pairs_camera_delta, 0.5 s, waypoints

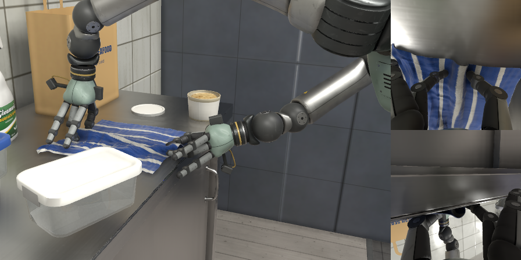R -53 46 1062, -97 23 2, 7 36 -93, 27, tips 0 -26 146, 23 100 132, 0 19 147, -23 100 131. L -292 6 1127, -12 92 38, 31 -32 89, 35, tips 0 30 145, 23 -103 129, 0 -22 146, -23 -103 129. Camera 423, 3 -94 -35

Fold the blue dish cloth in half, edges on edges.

R: position x=+0 y=+6 z=+2 rotation rx=-0.3 ry=+0.3 rz=-0.8 grip=-19 thumb thumb_x=+0 thumb_y=+9 thumb_z=-1 index index_x=+0 index_y=+3 index_z=-3 middle middle_x=+0 middle_y=-10 middle_z=+0 ring ring_x=+0 ring_y=+3 ring_z=-3 | L: position x=-2 y=+8 z=-6 rotation rx=-0.7 ry=-0.2 rz=-0.1 grip=-24 thumb thumb_x=+0 thumb_y=-7 thumb_z=+0 index index_x=+0 index_y=+0 index_z=+0 middle middle_x=+0 middle_y=+8 middle_z=+0 ring ring_x=+0 ring_y=+0 ring_z=+0
